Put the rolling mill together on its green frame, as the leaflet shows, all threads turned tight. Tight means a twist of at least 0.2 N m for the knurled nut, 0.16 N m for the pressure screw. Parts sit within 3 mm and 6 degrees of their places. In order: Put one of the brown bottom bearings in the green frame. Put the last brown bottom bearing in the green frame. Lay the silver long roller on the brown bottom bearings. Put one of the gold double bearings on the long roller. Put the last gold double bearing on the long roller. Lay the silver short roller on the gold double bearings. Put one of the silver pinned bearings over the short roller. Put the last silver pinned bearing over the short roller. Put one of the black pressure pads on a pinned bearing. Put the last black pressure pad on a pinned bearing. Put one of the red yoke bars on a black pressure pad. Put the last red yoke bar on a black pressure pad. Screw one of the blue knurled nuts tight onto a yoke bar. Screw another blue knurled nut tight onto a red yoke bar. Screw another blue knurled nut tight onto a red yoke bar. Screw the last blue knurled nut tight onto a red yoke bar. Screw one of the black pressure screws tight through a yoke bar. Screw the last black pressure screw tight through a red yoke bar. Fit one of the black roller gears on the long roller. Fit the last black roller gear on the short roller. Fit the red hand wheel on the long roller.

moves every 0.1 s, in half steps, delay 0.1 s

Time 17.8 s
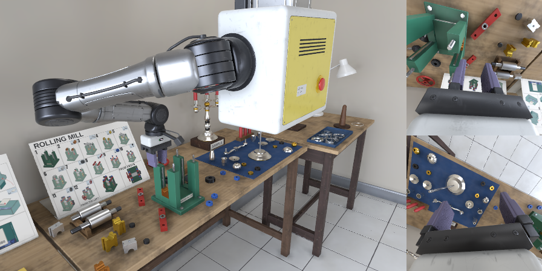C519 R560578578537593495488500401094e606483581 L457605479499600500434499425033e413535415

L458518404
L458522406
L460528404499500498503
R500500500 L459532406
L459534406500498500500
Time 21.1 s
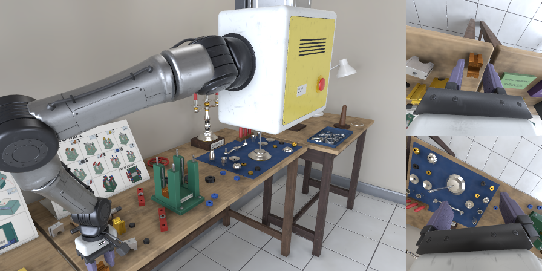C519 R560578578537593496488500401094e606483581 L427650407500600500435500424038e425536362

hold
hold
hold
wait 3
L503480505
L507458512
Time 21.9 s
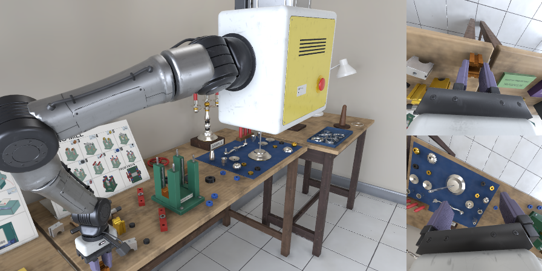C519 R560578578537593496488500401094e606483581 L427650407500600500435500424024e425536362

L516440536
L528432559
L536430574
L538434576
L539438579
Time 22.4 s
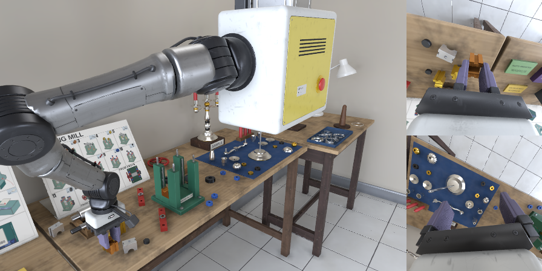C519 R560578578537593496488500401094e606483581 L433634419500600500435500424024e425531360

L540442581e474502551
L542444584e471502562
L540444581e473504569
L540446581e474504573
L542448584500502500500e474504586
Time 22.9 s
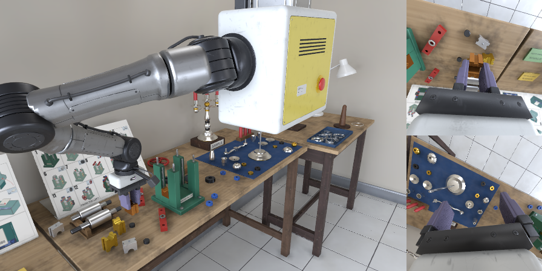C519 R560578578537593496488500401094e605483581 L444618441500600500435500424024e418532375

L543448586e476502593
L543450586e481500597
L543452584e486498600
L543454586e491496604
L544458589e497496606
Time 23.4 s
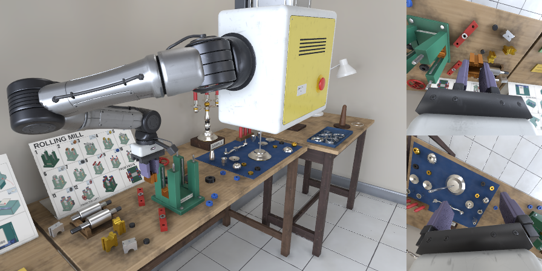C519 R560578578537593496488500401094e605482581 L456604464500600500434499425024e412532400

L544460591e505498606
L546464591e512496606
L546466591e518492606
L547474594e525494604
L547484594e532500600
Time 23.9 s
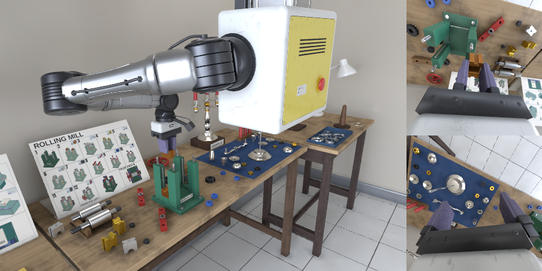C519 R560578578537593496488500401094e605483581 L468594489500600499434499425024e414531430

L547504592e539510593
L543524584
L529548557502502501500
L514560529
L504552507
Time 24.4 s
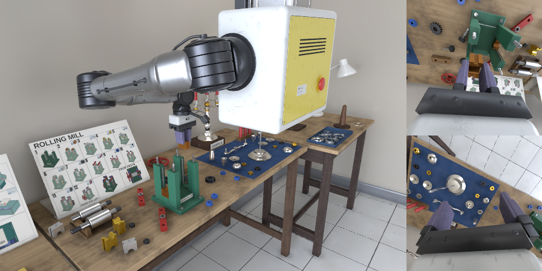C519 R561578578538593496488500401094e605483581 L480597512500600500434499425024e425535453

L500534500
L498516499
L498506499
L498502499
hold
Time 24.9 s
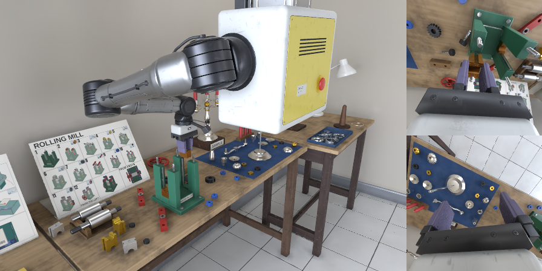C519 R560578578537593496488500401094e606483581 L480605513500600500434500425024e427541454

hold
hold
L500508500
L498518501
L499522502
L500522500
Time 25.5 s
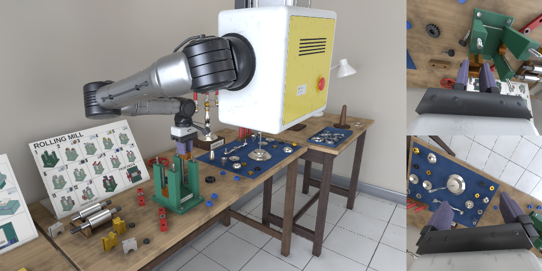C519 R560578578537593496488500401094e606483581 L480607513500600500434500425024e427542454

L500522500
L500522500e503506503
L500522500
L500518500
L501510498
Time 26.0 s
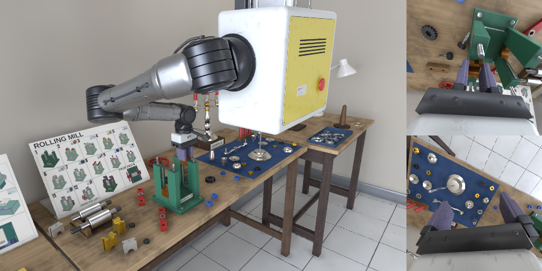C519 R560578578537593496488500401094e606483580 L480614513499600500434500425024e428545454

L500502500
hold
hold
L500516500
L500532500
L501534498
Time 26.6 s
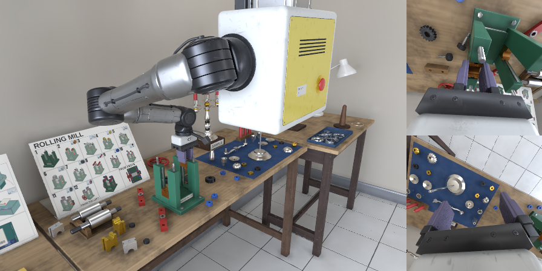C519 R560578578537593496488500401094e606483580 L480617513500600500434500425024e429547454

L500528500
L500516500
hold
hold
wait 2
L500500500500500500510
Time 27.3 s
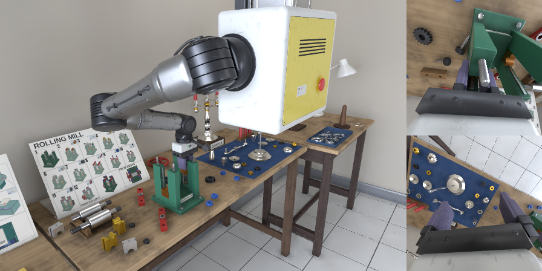C519 R560578578537593496488500401094e606483580 L480623513500600500434500425024e430550453

L500500500500500500509
hold
hold
hold
hold
hold
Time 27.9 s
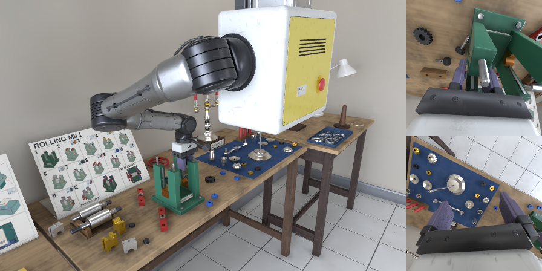C519 R560578578537593496488500401094e606483580 L480623513500600500434500425033e430550453

hold
L500466500
L500436500500498500500e483460501
L498428499500492500500
L495434496498486499500
L481436486498476499500
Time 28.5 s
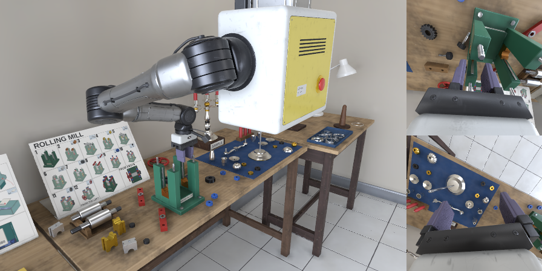C519 R560578578537593496488500401094e606483581 L480613513499600500436500424033e428544454

L463438476500466500506
L446452465500464500500
L436474456500464500511e464480433
L431492452500462500500e468486428
L428504453500462500511e473494425
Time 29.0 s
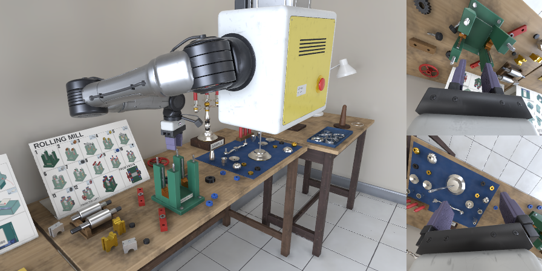C519 R560578578537593496488500401094e606483581 L469599505500600500460500408038e419537442

L430514454500464500500e477498424
L430520454500464500504
L430524454500464500500
L432526454500464500505
L434530455500464500500
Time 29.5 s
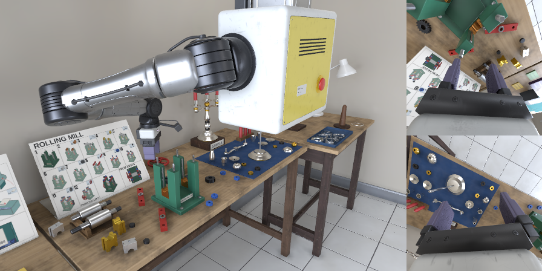C519 R560578578537593496488500401094e606483581 L449602492500600500495500400053e414537421

L434534455500464500500
L434536455500462500500e500504446
L436536457500464500500
L436540457500464500500
L440542457500464500500
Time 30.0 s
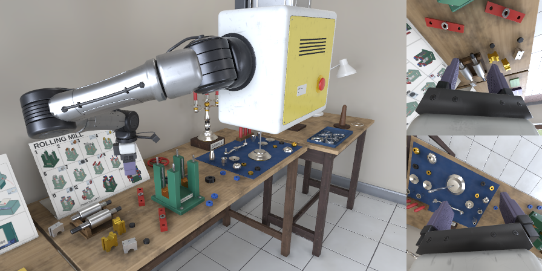C519 R560578578537593496488500401094e606483581 L431612480500600500529500404058e413539405

L439544459500464500500
L439546461500464500500
L443550462500462500500e506512479
L446552463500464500500e506514487
L457552470499468502500e507518492
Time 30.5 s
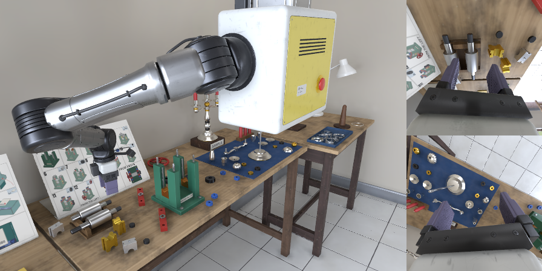C519 R560578578537593496488500401094e606483581 L415624469501600500561500421058e415542395

L470550481499474502500e507520498
L486542492500486500500
L497530497
L500516500
L500506500
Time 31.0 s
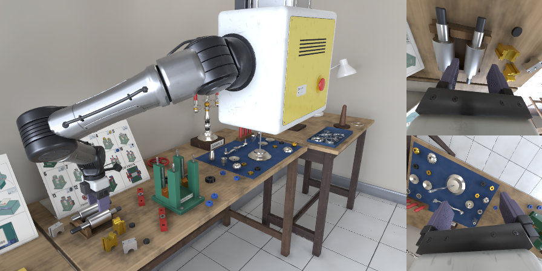C519 R560578578537593496488500401094e606483580 L408637464501600500575499434058e417547395

hold
hold
hold
L500518500
L498534501
L499540502
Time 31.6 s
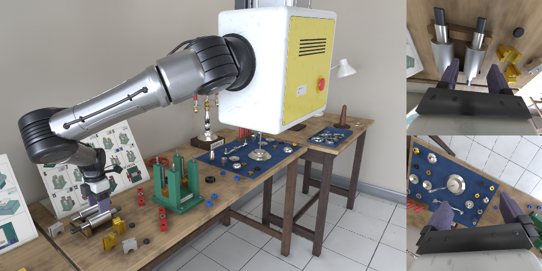C519 R560578578537593496488500401094e606483581 L408639464500600500575500433058e417549396

L500536500
L500534500
L500530500
L500518500
hold
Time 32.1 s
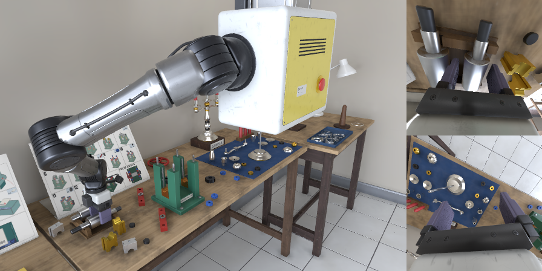C519 R560578578537593496488500401094e606483580 L408649464500600500575499433058e419554399

hold
L500500500502500501460
L500500500500500500460
L500500500500500500460
hold
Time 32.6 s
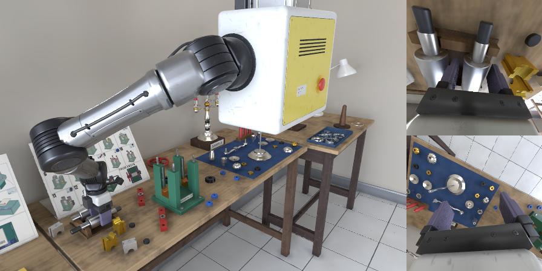C519 R560578578537593496488500401094e606483581 L408649464500600500575500433058e420555399

L500500500500500500460
L500500500500500500460
L500500500500500500490
L500500500500500500490
L500500500500500500490
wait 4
L500466500e490476491
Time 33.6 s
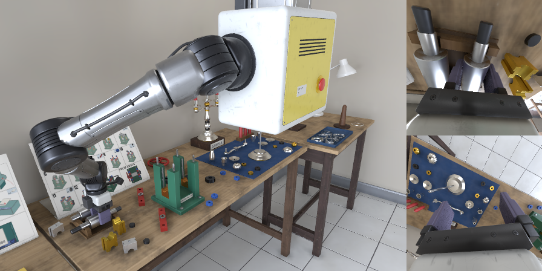C519 R560578578537593496488500401094e606483581 L408649464500600500575500434042e420555399

L500430500e484458478
L500398508e483450474
L507384512e484448476
L530390526e487456488
L550406536e489468503
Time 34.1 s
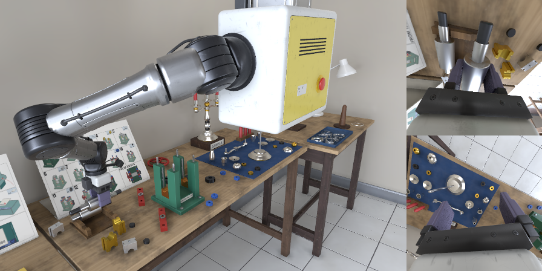C519 R560578578537593495488500401094e606483581 L410629465500600500575500434042e416545394

L564418544e490480520
L568424550e490482533
L574432554e493490544
L577438555e495494551
L580444553e497498560
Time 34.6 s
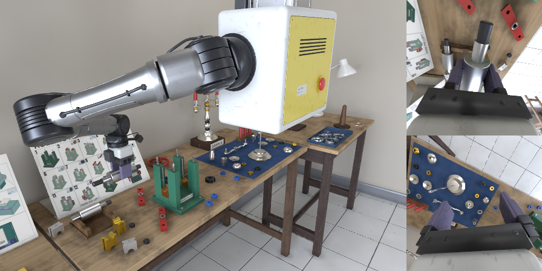C519 R561578578537593495488500401094e606483581 L429611477501600500575500434042e414540399

L580448553e499498566
L582454554e503502574
L585458557e507504581
L587468558e522542578
L590476556e553606566
